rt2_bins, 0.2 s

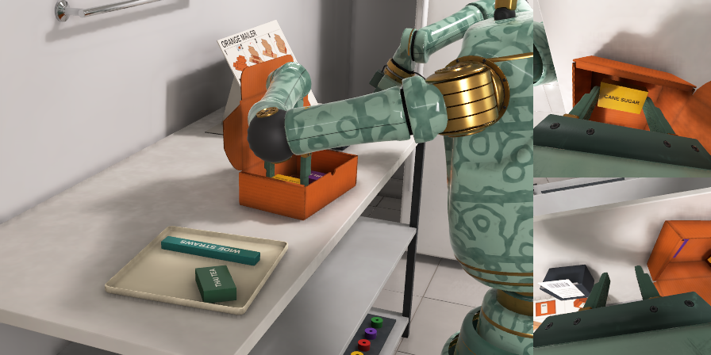R 476 -237 131, 46 13 -88, -26 96 1, 45. L 512 79 63, 0 0 -100, 100 0 0, 74. Base. Camera -284 1415 632, 50 -79 -34, -84 -54 1

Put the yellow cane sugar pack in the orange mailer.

0 128 128 128 128 128 128 151 129 128 108 127 128 130 93 128 128 128
